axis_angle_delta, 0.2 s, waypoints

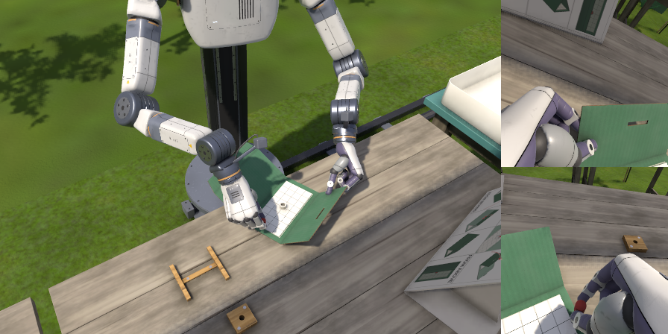R 674 -55 50, 3 42 -91, 99 -11 -2, 2, tips 15 35 124, 16 60 125, 7 44 63, -10 42 56, -22 42 51. L 627 148 46, 41 -73 -55, -73 -62 28, 0, tips 16 -41 124, 17 -52 125, 6 -45 63, -10 -43 56, -22 -42 51. Base. Camera 1267 -221 923, -66 15 -74, 23 97 -1

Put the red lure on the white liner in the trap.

right position: -3.1 3.8 0.1; rotation: 0.07 0.10 0.99 6.3; gripper: 0.0; thumb: 0.1 1.0 -0.3; index: 0.2 -1.0 -0.3; middle: 0.0 0.0 0.0; ring: 0.0 0.0 0.0; little: 0.0 0.0 0.0
left position: 0.0 0.0 0.0; rotation: 0.74 -0.66 -0.12 0.2; thumb: -0.3 -2.4 -1.1; index: 0.5 2.9 -1.6; middle: 0.0 0.1 0.0; ring: 0.0 0.0 0.0; little: 0.0 0.0 0.0
base: 0.0 0.0 0.0
